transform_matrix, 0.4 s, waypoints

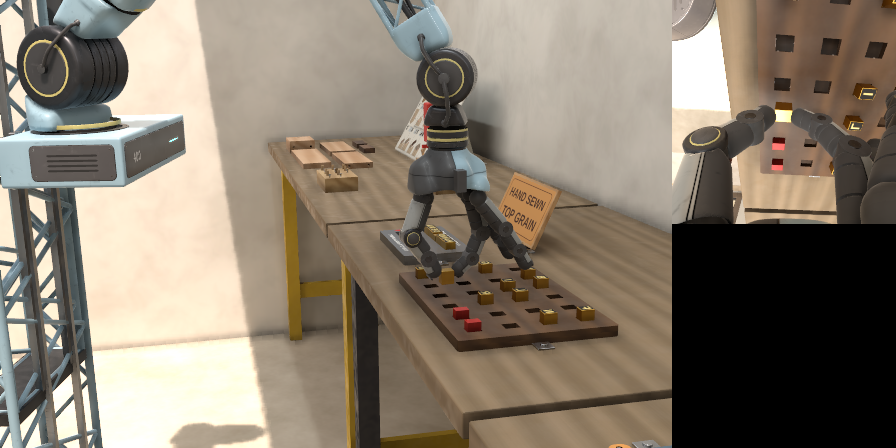R 675 -151 58, 0 0 -100, 96 28 0, 15, tips 0 -21 176, 30 111 168, 0 17 178, -30 111 168. Camera 629 -1322 402, -10 97 -23, 99 9 -3
matrix: -0.280 0.960 -0.002 0.675 0.960 0.280 -0.001 -0.151 0.000 -0.002 -1.000 0.058; gripper: 0.015; thumb: 0.000 -0.021 0.176; index: 0.030 0.111 0.168; middle: 0.000 0.017 0.178; ring: -0.030 0.111 0.168

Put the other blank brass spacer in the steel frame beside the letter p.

matrix: -0.281 0.960 -0.004 0.662 0.960 0.281 -0.002 -0.059 -0.001 -0.004 -1.000 0.065; gripper: 0.001; thumb: 0.000 -0.015 0.174; index: 0.030 0.099 0.175; middle: 0.000 0.008 0.175; ring: -0.030 0.099 0.175
